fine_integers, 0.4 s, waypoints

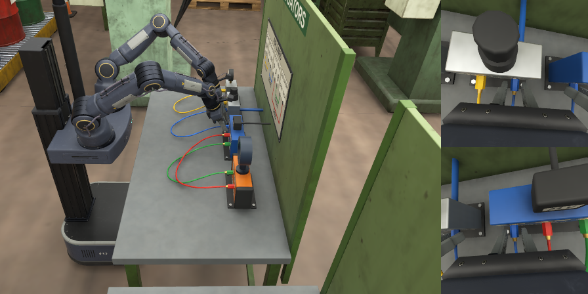R 634 -46 70, 43 11 -90, 0 -99 -12, 30. L 635 104 70, 42 -12 -90, -1 -99 13, 30. Base. Camera 514 -1435 1027, 6 79 -62, 100 -4 5
63374,-4597,7004,-29480,361,-6586,2966,63541,10403,6961,29427,282,6520,2966,0,0,0

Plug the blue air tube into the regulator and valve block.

59639,-6473,12406,-29725,283,-6641,2966,59803,12280,12442,29692,211,6536,2966,-18,2,1
